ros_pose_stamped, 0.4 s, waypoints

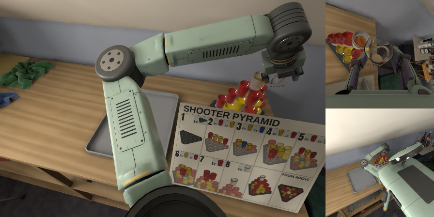R 719 -276 286, 48 -48 -73, -6 -85 52, 60. Base. Head 12 48. Camera 233 16 585, 66 14 -74, 21 -98 0
pose: {position: {x: 0.7186, y: -0.2761, z: 0.2856}, orientation: {x: 0.930, y: 0.038, z: 0.246, w: 0.270}}
gripper: {position: 0.0603}
base: {forward: 0.0000, left: 0.0000, turn_left: 0.000}
head: {pan: 0.210, tilt: 0.836}

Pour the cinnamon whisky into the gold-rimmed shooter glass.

pose: {position: {x: 0.7039, y: -0.2659, z: 0.2799}, orientation: {x: 0.912, y: -0.109, z: 0.297, w: 0.262}}
gripper: {position: 0.0521}
base: {forward: -0.0001, left: 0.0001, turn_left: 0.000}
